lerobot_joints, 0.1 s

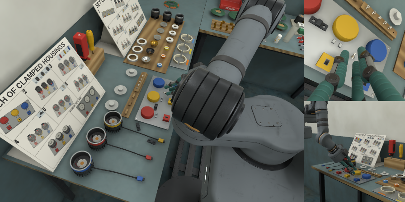R joints -15 121 72 97 58 51 -86, 299 -336 854, 65 -10 -75, 74 -16 66, 20. Torso joints 870. Base. Camera 272 286 1521, 10 -62 -78, -96 -28 10
{"j1.pos": -14.6, "j2.pos": 121.4, "j3.pos": 72.4, "j4.pos": 97.4, "j5.pos": 57.7, "j6.pos": 50.5, "j7.pos": -85.8, "grip.pos": 16, "t1.pos": 869.5, "forward.pos": 0.0, "left.pos": 0.0, "turn_left.pos": 0.0}

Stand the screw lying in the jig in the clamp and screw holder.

{"j1.pos": -12.9, "j2.pos": 120.6, "j3.pos": 73.6, "j4.pos": 97.6, "j5.pos": 58.8, "j6.pos": 51.5, "j7.pos": -90.6, "grip.pos": 16, "t1.pos": 870.5, "forward.pos": 0.0, "left.pos": 0.0, "turn_left.pos": 0.0}
